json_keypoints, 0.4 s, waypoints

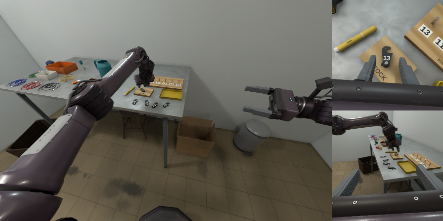R 498 -269 205, 39 92 -8, 92 -38 13, 110. L 787 220 67, 51 34 -79, 54 -84 0, 44. Camera 139 5 452, 73 7 -68, 9 -100 0
{"right": {"points": [451.5, -378.8, 215.4, 438.7, -244.2, 197.1, 557.9, -293.4, 213.6]}, "left": {"points": [725.4, 179.7, 162.1, 804.5, 193.3, 67.4, 769.8, 246.9, 67.6]}}

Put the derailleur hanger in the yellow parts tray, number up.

{"right": {"points": [451.4, -378.8, 215.5, 438.6, -244.2, 197.0, 557.8, -293.4, 213.7]}, "left": {"points": [756.0, 199.1, 127.1, 832.9, 211.1, 30.4, 797.7, 264.5, 30.1]}}
